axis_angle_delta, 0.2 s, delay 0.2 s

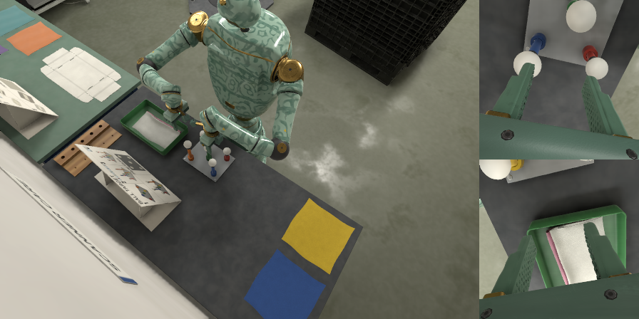R 411 -97 203, -1 0 -100, 100 2 -1, 50. L 413 109 209, 1 0 -100, -100 -2 -1, 50. Base. Camera 858 535 1227, -40 -25 -88, -59 80 4

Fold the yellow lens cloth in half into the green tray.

right position: 0.0 0.0 0.0; rotation: 0.94 -0.02 0.33 0.1
base: -0.2 10.7 0.1
